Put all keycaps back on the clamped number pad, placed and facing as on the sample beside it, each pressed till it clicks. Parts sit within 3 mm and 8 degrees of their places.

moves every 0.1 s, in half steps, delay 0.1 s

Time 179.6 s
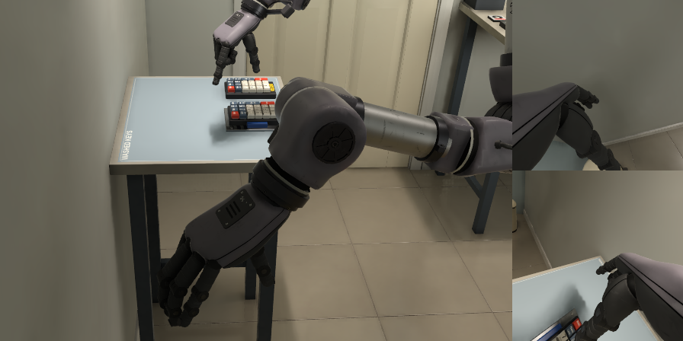C531 R494639588501600500418500443072t515487623i526604625m505544574r489540566l473538559e566548646 L496623387500600500594500535096t515512623i526395624m505394625r484394622l460398603e591592427

hold
hold
hold
hold
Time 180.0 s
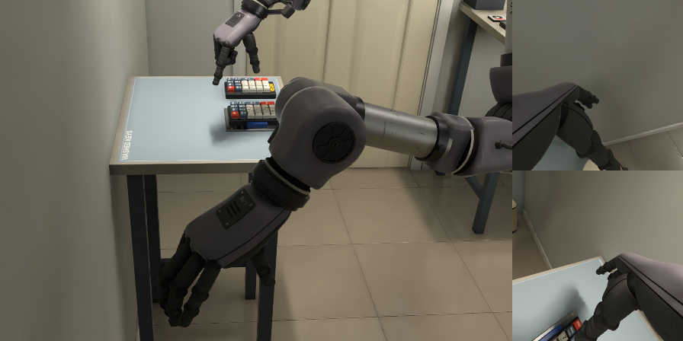C531 R494639587501600500418500442071t515488623i526604625m505544574r489540566l473538559e566548646 L496623387500600500594500535096t515512623i526395624m505394625r484394622l460398603e591592427

hold
hold
hold
hold
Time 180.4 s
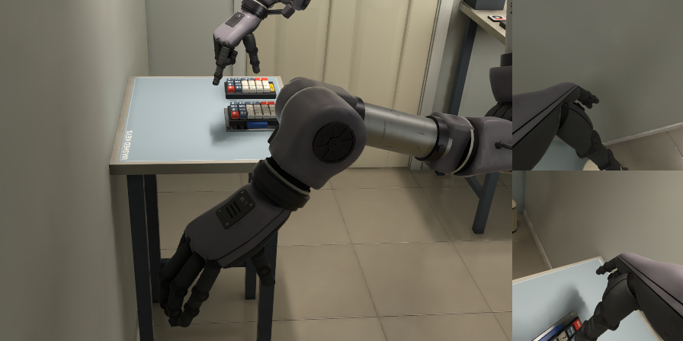C531 R494639587501600500418500442071t515488623i526604625m505544574r489540566l473538559e566548646 L496623387500600500594500535096t515512623i526395624m505394625r484394622l460398603e591592427

hold
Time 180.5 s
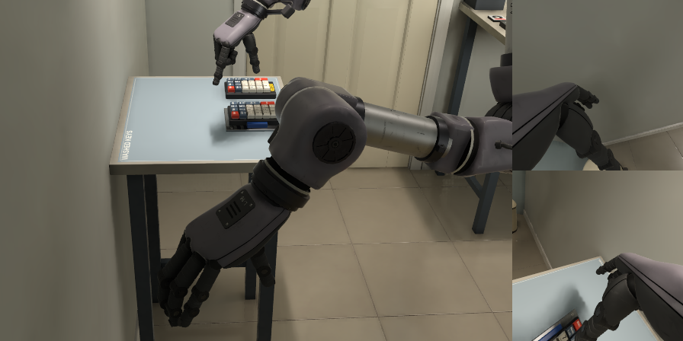C531 R494639587501600500418500442071t515488623i526604625m505544574r489540566l473538559e566548646 L496623387500600500594500535096t515512623i526395624m505394625r484394622l460398603e591592427

hold
hold
hold
hold
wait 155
done
